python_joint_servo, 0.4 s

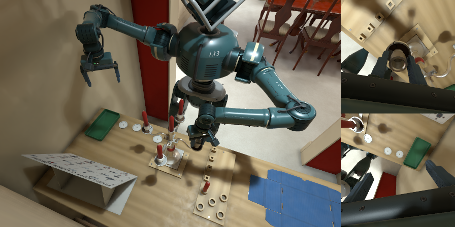R joints 140 63 -119 104 -66 101 -1, 401 -329 447, 0 0 -100, 63 -77 0, 110. L joints 92 39 -99 116 -91 80 -66, 392 117 240, 1 -4 -100, 61 -79 4, 38. Torso joints 444. Base. Camera 840 176 961, -59 -26 -77, -41 91 1
right.servo_j([2.437, 1.092, -2.079, 1.821, -1.143, 1.754, -0.017])
right.gripper.move(0.110)
left.servo_j([1.613, 0.686, -1.724, 2.022, -1.594, 1.402, -1.149])
left.gripper.move(0.038)
torso.move(0.444)
base.move(0.000, 0.000, 0.000)

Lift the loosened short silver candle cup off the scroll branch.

right.servo_j([2.441, 1.089, -2.076, 1.815, -1.139, 1.761, -0.019])
left.servo_j([1.616, 0.684, -1.718, 2.022, -1.591, 1.411, -2.070])
torso.move(0.440)
